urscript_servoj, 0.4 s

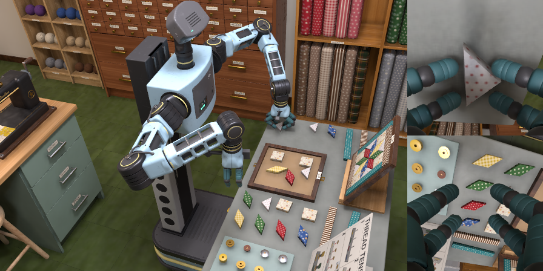R joints 126 86 -105 126 -75 105 116, 350 -336 263, 0 0 -100, -27 96 0, 30, tips 19 -23 131, 19 23 131, -19 23 131, -19 -23 131. L joints 90 69 -121 125 -109 65 -115, 353 261 1, 0 0 -100, -100 -8 0, 26, tips 19 21 109, 19 -21 109, -19 -21 109, -19 21 110. Torso joints 646. Base. Camera 704 -1212 1250, -35 68 -64, 92 38 -10
servoj([2.2003, 1.5038, -1.8308, 2.1954, -1.3159, 1.8397, 2.0233]) # right
rq_move(187) # right
set_thumb([0.019, -0.023, 0.131]) # right
set_index([0.019, 0.023, 0.131]) # right
set_middle([-0.019, 0.023, 0.131]) # right
set_ring([-0.019, -0.023, 0.131]) # right
servoj([1.5692, 1.1990, -2.1088, 2.1736, -1.9018, 1.1339, -2.0158]) # left
rq_move(195) # left
set_thumb([0.019, 0.021, 0.109]) # left
set_index([0.019, -0.021, 0.109]) # left
set_middle([-0.019, -0.021, 0.109]) # left
set_ring([-0.019, 0.021, 0.110]) # left
set_torso([0.646])
set_base([0.000, 0.000, 0.0000])

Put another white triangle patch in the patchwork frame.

rq_move(186) # right
set_thumb([0.019, -0.024, 0.132]) # right
rq_move(231) # left
set_thumb([0.019, 0.012, 0.109]) # left
set_index([0.019, -0.013, 0.109]) # left
set_middle([-0.019, -0.013, 0.109]) # left
set_ring([-0.019, 0.012, 0.109]) # left
